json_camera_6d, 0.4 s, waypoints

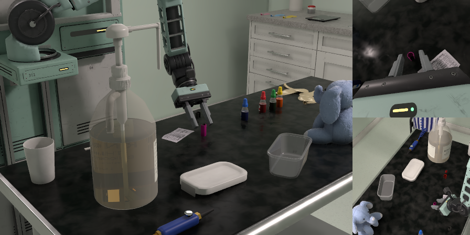R 79 17 1417, 34 87 -35, -89 17 -43, 40. Camera 1458, -1 -94 -35
{"arm": {"position": [0.079, 0.017, 1.417], "rotation": [0.317, -0.456, -0.831, -0.886, 0.169, -0.431], "gripper": 0.040}}

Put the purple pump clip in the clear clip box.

{"arm": {"position": [0.083, 0.029, 1.415], "rotation": [0.317, -0.456, -0.832, -0.885, 0.172, -0.432], "gripper": 0.040}}
